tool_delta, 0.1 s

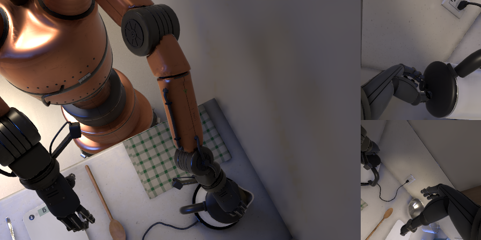R -208 646 13, 0 100 0, 44 0 -90, 81, tips 13 -10 103, 18 89 104, 3 90 105, -11 90 102. L 132 866 14, 32 95 4, -51 14 85, 35, tips 11 -19 104, 17 -65 105, 4 -67 106, -11 -61 103. Camera 1102, 0 96 27, 100 0 0

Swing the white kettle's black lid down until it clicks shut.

R500500500 L500500490500500500531t503525499i500492500m500493500r500489500
